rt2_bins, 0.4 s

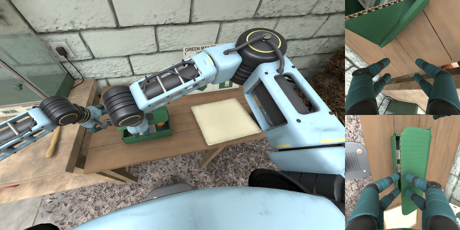R 380 54 199, 36 0 -93, 93 0 36, 10, tips 19 -13 131, 19 13 131, -19 13 131, -19 -13 131. L 494 248 132, 46 -5 -89, -66 64 -38, 51, tips 18 34 131, 19 -33 131, -19 -34 131, -19 34 131. Base. Head -12 54. Camera 125 -14 593, 57 -12 -81, -21 -98 0

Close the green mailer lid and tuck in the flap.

0 120 128 113 127 106 128 232 128 128 128 128 128 128 128 128 128 128 128 128 143 122 132 71 206 173 0 128 148 128 128 106 128 128 106 129 128 150 128 128 128 128 128 128
